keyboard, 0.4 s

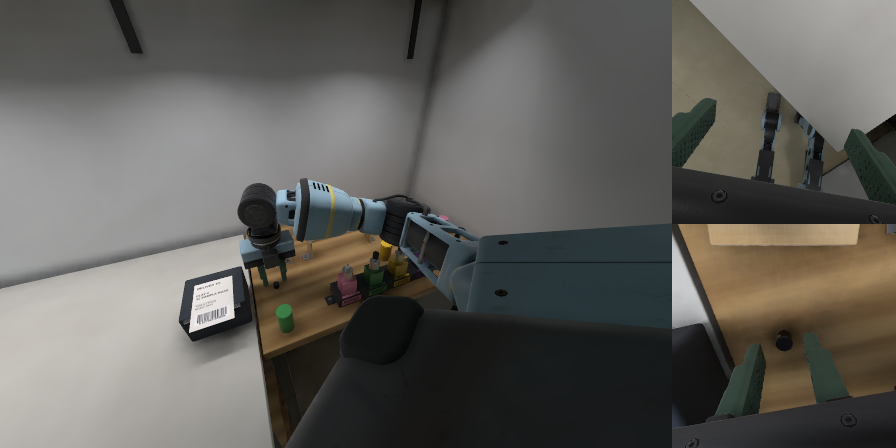R -153 427 385, 0 100 0, 92 0 40, 34. L -330 189 -35, 0 100 0, 54 0 84, 110. Head -57 34. Camera 461, 0 57 82, 100 0 0

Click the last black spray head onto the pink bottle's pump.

R> f15
